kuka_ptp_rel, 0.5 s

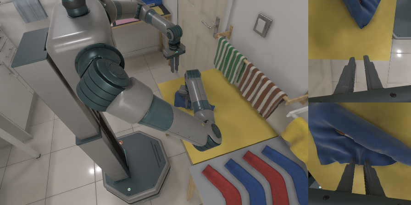R joints 42 16 -77 99 44 -94 25, 460 -1 773, 0 0 -100, 79 -62 0, 20. L joints 59 51 -84 123 64 -86 -8, 459 242 892, 0 0 -100, -99 -15 0, 20. Torso joints 826. Base. Camera 132 -585 1641, 12 63 -77, 95 -30 -9

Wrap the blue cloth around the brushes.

R: PTP_REL {A1 0.11, A2 0.31, A3 0.25, A4 -0.44, A5 0.22, A6 0.30, A7 -0.43}
R: GRIP(7.2)
